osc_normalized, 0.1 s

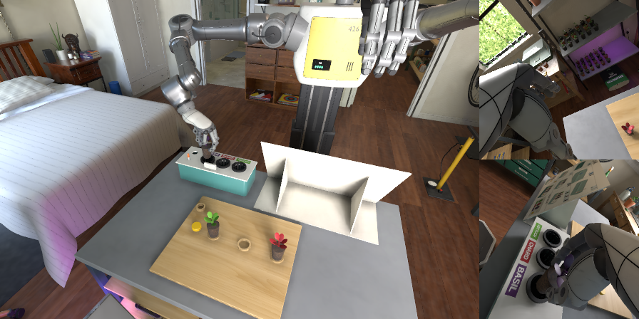R 410 -441 161, 0 0 -100, 34 94 0, 33, tips 14 25 134, 26 74 135, 6 75 136, -11 46 60. L 674 -34 574, 0 0 -100, -100 0 0, 104, tips 9 10 133, 25 -112 135, 6 -113 135, -11 -113 131. Base. Camera 1154 -154 681, -78 -17 -60, -21 98 0

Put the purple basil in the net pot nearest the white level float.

[-0.004, 0.006, -0.058, 0.000, 0.000, 0.000, 0.64, 0.000, 0.000, 0.000, 0.000, 0.000, 0.000, 0.000, 0.000, 0.000, 0.000, 0.000, 0.000, 0.000, 0.000, 0.000, 0.000, 0.000, 0.000, -1.00, 0.000, 0.000, 0.000, 0.000, 0.000, 0.000, 0.000, 0.000, 0.000, 0.000, 0.000, 0.000, 0.000, 0.000, 0.000]
